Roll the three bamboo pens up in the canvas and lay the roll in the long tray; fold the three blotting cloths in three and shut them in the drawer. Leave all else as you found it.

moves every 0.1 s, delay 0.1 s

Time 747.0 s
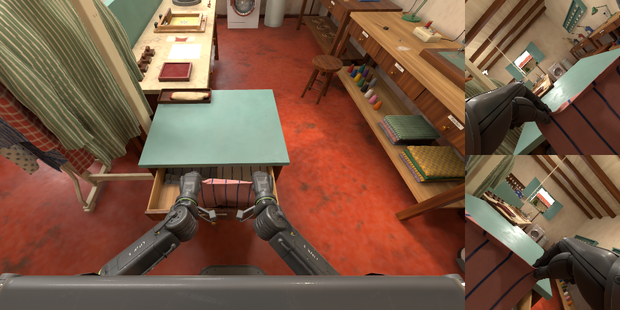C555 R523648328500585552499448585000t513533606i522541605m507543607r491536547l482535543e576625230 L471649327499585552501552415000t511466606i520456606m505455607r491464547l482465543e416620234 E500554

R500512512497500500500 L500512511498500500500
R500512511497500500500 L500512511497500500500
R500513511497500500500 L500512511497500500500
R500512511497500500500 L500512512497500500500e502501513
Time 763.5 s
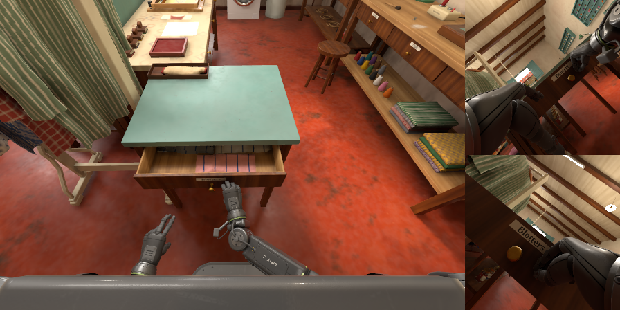C555 R496660328481556581488417555000t513534604i520541605m505538603r491534551l482534546e564627241 L450661287511574566488567427081t512510603i520414605m506410605r491467555l482467550e394596212 E500554

R502501526
R502501527
R502501527
R502501528
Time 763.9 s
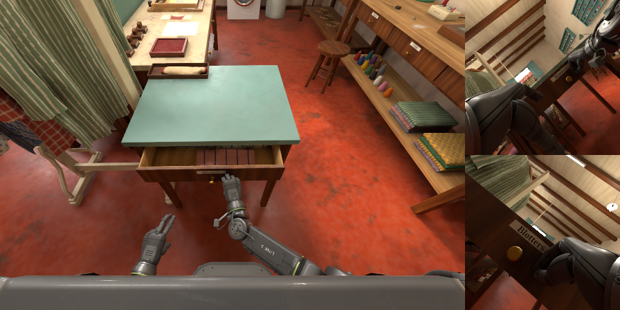C555 R495660337481556581488417555000t514534604i520542605m505538603r491534551l482534546e562627247 L450661287511574566488567427081t512510603i520414605m506410605r491467555l482467550e394596212 E500554

R502501529
R502501530
R502501530
R502501531
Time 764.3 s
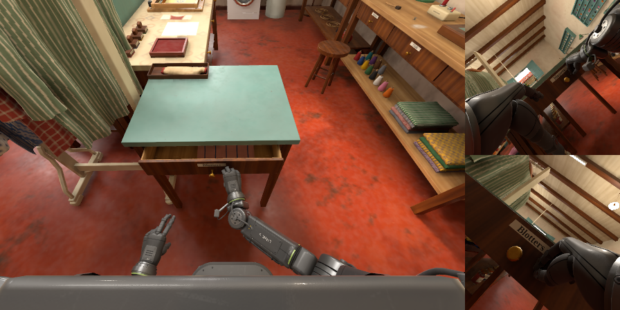C555 R495660344481556581488417555000t514534604i520542605m505538603r491534551l482534546e560626253 L450661287511574566488567427081t512510603i520414605m506410605r491467555l482467550e394596212 E500554

R502501531
R502501528
R502501523
R502501515
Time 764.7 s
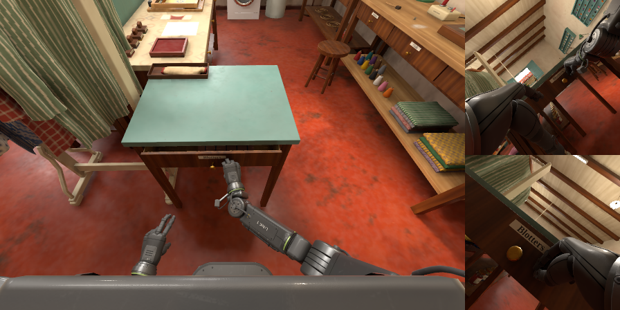C555 R495660354481556581488417554000t514534604i520542605m505538603r491534551l482534546e557625260 L450661287511574566488567427081t512510603i520414605m506410605r491467555l482467550e394596212 E500554

hold
hold
hold
R502501505
R502501506
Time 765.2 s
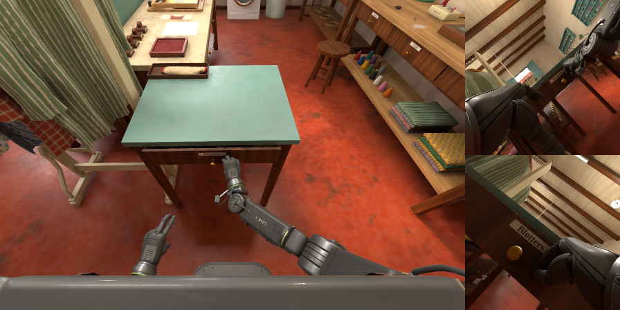C555 R495660357481556581488417555000t514534604i520542605m505538603r491534551l482534546e556624263 L450661287511574566488567427081t512510603i520414605m506410605r491467555l482467550e394596212 E500554

R503501507
R503501509
R503501510
R503501510
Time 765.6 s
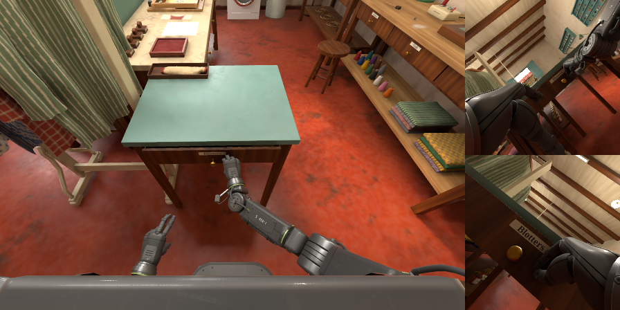C555 R495660358481556581488417555000t514534604i520542605m505538603r491534551l482534546e556624263 L450661287511574566488567427081t512510603i520414605m506410605r491467555l482467550e394596212 E500554

R503501510
R503501510
R502501510
R503501509
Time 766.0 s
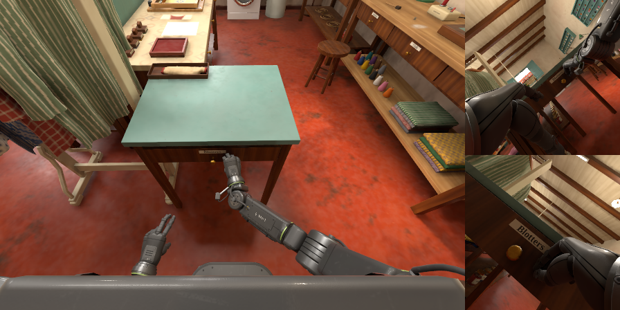C555 R495660360481556581488417555000t514534604i520542605m505538603r491534551l482534546e555623265 L450661287511574566488567427081t512510603i520414605m506410605r491467555l482467550e394596212 E500554

R503501509
R503501509
R502500509500501499500
R502500508
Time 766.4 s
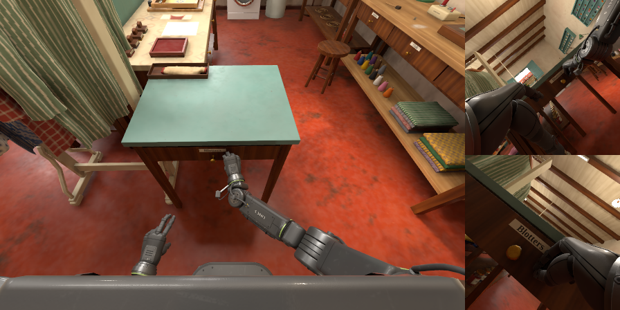C555 R495660362481556581488417555000t514534604i520542605m505538603r491534551l482534546e555622267 L450661287511574566488567427081t512510603i520414605m506410605r491467555l482467550e394596212 E500554

R502500508
R503500508500500500500
R503501508
R503501507
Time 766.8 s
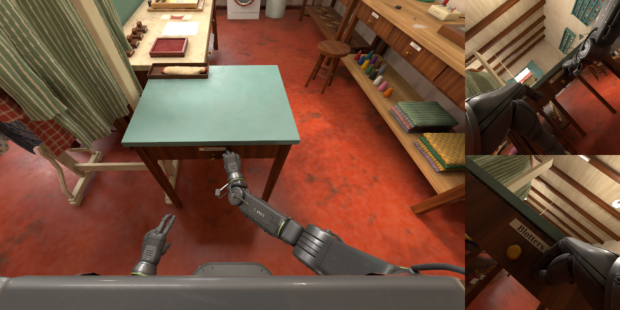C555 R495660363482556581487417555000t514534604i520541605m505538603r491534551l482534546e554622268 L450661287511574566488567427081t512510603i520414605m506410605r491467555l482467550e394596212 E500554

R502500507
R502500507
R502500508
R502500508
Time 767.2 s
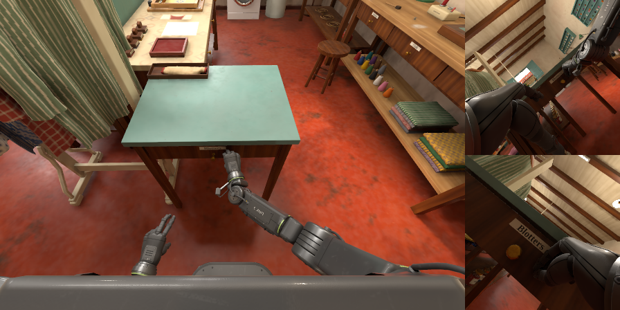C555 R495660364482556581487417554000t514534604i520541605m505538603r491534551l482534546e553621269 L450661287511574566488567427081t512510603i520414605m506410605r491467555l482467550e394596212 E500554

R502501507
R502501507
hold
R503500506
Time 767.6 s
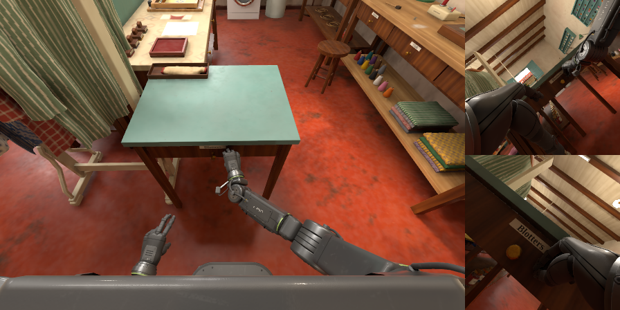C555 R495660366482556581487417554000t514534604i520541605m505538603r491534551l482534546e553621271 L450661287511574566488567427081t512510603i520414605m506410605r491467555l482467550e394596212 E500554

R502500507
hold
R502500507
R503501506
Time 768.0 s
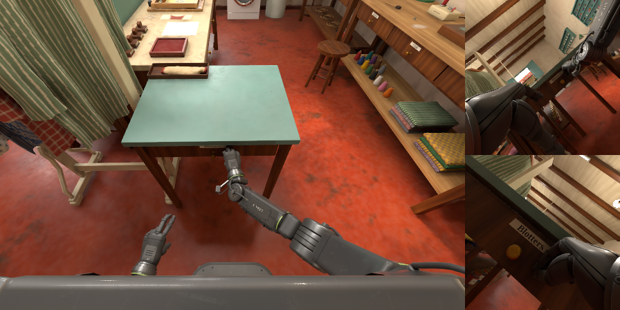C555 R495660367482556581487417554000t514534604i520541605m505538603r491534551l482534546e552620271 L450661287511574566488567427081t512510603i520414605m506410605r491467555l482467550e394596212 E500554

R503501507m500503502
R503501508
hold
R503501508t500505498
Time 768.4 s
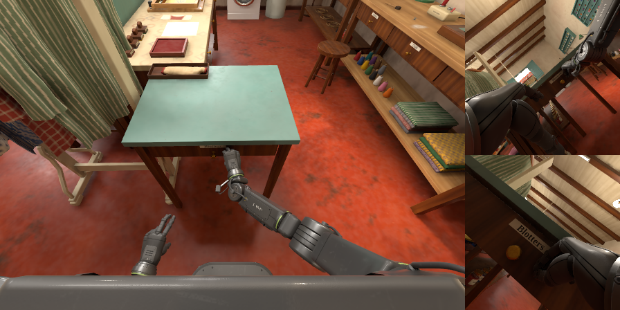C555 R495660368482556581487417554000t513533604i519540604m505537603r491534551l482534546e552620272 L450661287511574566488567427081t512510603i520414605m506410605r491467555l482467550e394596212 E500554

R503502509
R501501501
R502502501
hold
Ri500501500
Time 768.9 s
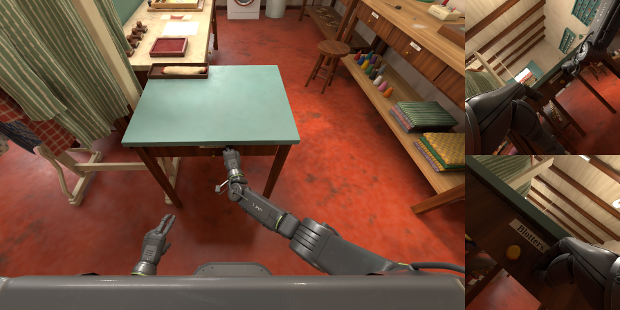C555 R495660367482556581487417554000t513533604i520541605m505537603r491534551l482534546e552620271 L450661287511574566488567427081t512510603i520414605m506410605r491467555l482467550e394596212 E500554

hold
hold
R503501498
R504500492
R505500484i500499500
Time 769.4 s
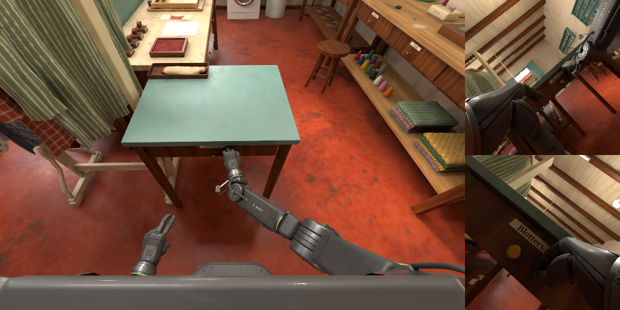C555 R496660366482556581487417554000t513534603i520542605m505539604r491534551l482534546e552620271 L450662287511574566488567427081t512510603i520414605m506410605r491467555l482467550e394596212 E500554

R504499476t500503499i500499500m500502500
R504498471500500501500t499491502i501509502m501512503r500500501l500500501
R505497470499500501500t499469503i503527503m501528505r500500502l500499502
R506497470t500456500i502538501m500543502l500499503
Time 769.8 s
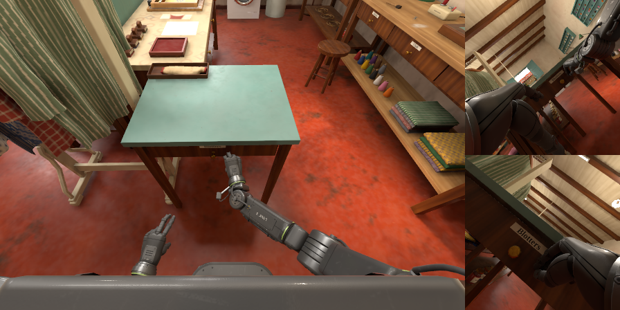C555 R497660358482556581488417555003t513531604i521547606m505547606r491534552l482534547e556623264 L450662287511574566488567427081t512510603i520414605m506410605r491467555l482467550e394596211 E500554

R507497470498500500500t500462497i499536497r500500502
R508496470498500500500t500479496i497523496m499524496r500500502
R510496470498501500500m500510497l500500501
R511495470498501500500
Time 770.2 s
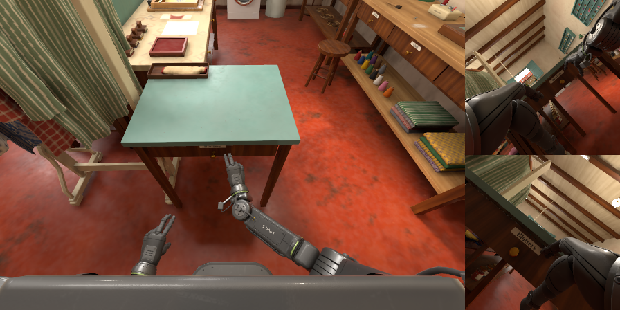C555 R499659349482558579488419557081t513491604i521584606m505585607r492534554l482533549e562626255 L450662287511574566488567427081t512510603i520414605m506410605r491467555l482467550e393596211 E500554

R513495470498501499500r500500501
R514495469498500499500
R515495469498500499500
R516495469498501500500
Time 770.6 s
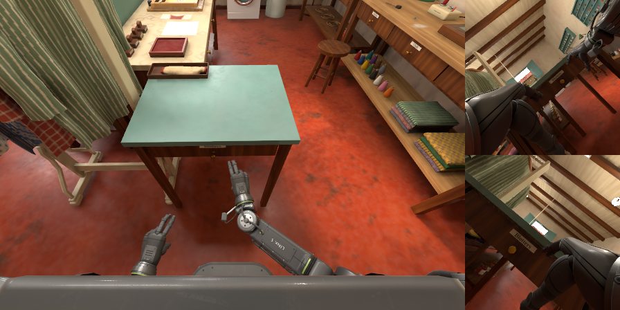C555 R503658339483561578487420559081t513489603i520589604m505590606r492534555l482533550e568626245 L450662287511574566488567427081t512510603i520414605m506410605r491467555l482467550e393596211 E500554

R518494469497501500500
R519493469
R521493469498501500500
R521493469498501500500e521491470
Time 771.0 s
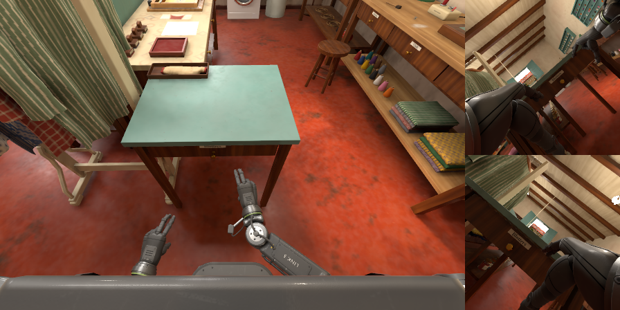C555 R509656328484563576487423562081t513489603i520589604m505590606r492534555l482533550e575625235 L450662287511574566488567427081t512510603i520414605m506410605r491467555l482467550e393596212 E500554

R522493468497501499500
R523492468
R524492469498501499500
R522493473498501500500
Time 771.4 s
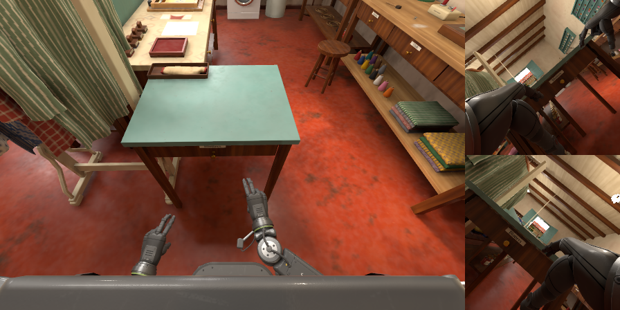C555 R517653316485566574487425565081t513489603i520589604m505590606r492534555l482533550e582622225 L450662287511574566488567427081t512510603i520414605m506410605r491467555l482467550e393596212 E500554

R518495478
R512497487
hold
hold
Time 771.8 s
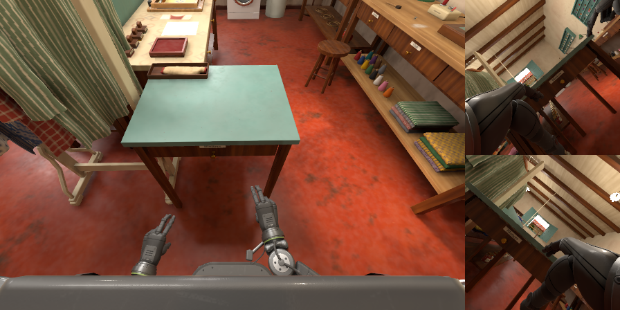C555 R523652309486567573488426566081t513489603i520589604m505590606r492534555l482533550e589617219 L450661287511574566488567427081t512510603i520414605m506410605r491467555l482467550e393596212 E500554

hold
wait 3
R499500499
hold
hold
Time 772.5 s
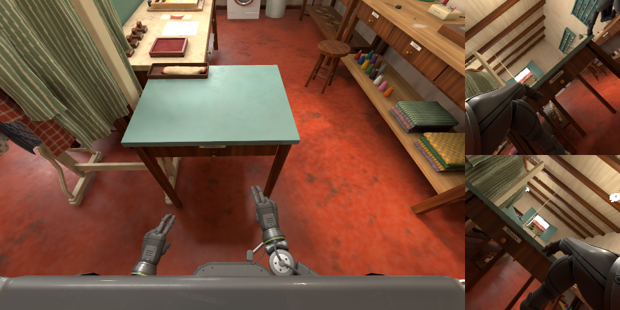C555 R523652309486567573488426566081t513489603i520589604m505590606r492534555l482533550e590617218 L450661287511574566488567427081t512510603i520414605m506410605r491467555l482467550e393596212 E500554

hold
hold
hold
hold
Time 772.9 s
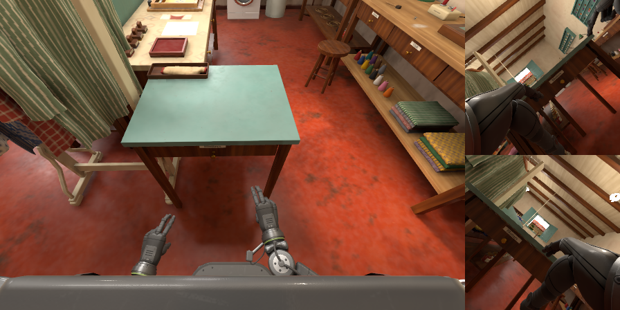C555 R523652309486567573488426566081t513489603i520589604m505590606r492534555l482533550e589617218 L450661287511574566488567427081t512510603i520414605m506410605r491467555l482467550e393596212 E500554

hold
hold
hold
